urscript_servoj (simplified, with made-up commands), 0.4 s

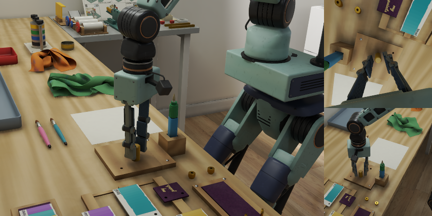R joints -24 43 -11 91 10 47 70, 554 158 47, 1 0 -100, 87 49 1, 33. Torso joints 325. Camera 963 935 520, -48 -78 -39, -86 51 4
servoj([-0.4258, 0.7479, -0.1887, 1.5889, 0.1749, 0.8143, 1.2211])
rq_move(193)
set_torso([0.325])

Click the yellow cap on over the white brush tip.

servoj([-0.4256, 0.7489, -0.1887, 1.5864, 0.1748, 0.8157, 1.2212])
rq_move(238)
